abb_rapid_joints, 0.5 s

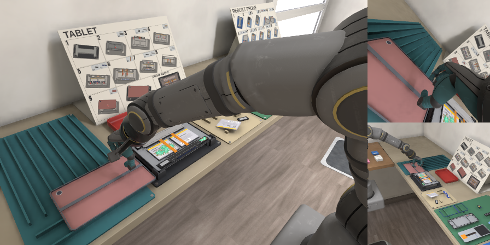R joints -64 27 -49 109 18 18 10, 520 161 892, 0 0 -100, 100 0 0, 18, tips 14 18 90, 14 61 91, 5 37 62. Torso joints 491. Base. Camera 127 355 1303, 58 -58 -57, -69 -72 4
MoveAbsJ [-64.0,27.4,-48.6,108.8,18.1,18.1,9.5], vmax, fine, tool0;
g_MoveTo 18.4;
Set_thumb [13.8,17.9,90.2];
Set_index [13.7,61.1,91.3];
Set_middle [5.5,36.6,62.5];
Set_torso [490.9];
Set_base [0.0,0.0,0.0];

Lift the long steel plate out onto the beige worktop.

MoveAbsJ [-29.3,21.9,-29.2,108.7,26.7,16.3,-17.9], vmax, fine, tool0;
g_MoveTo 18.6;
Set_thumb [13.7,17.7,90.2];
Set_index [13.6,61.2,91.3];
Set_middle [5.5,36.6,62.6];
Set_base [0.0,-0.1,0.0];
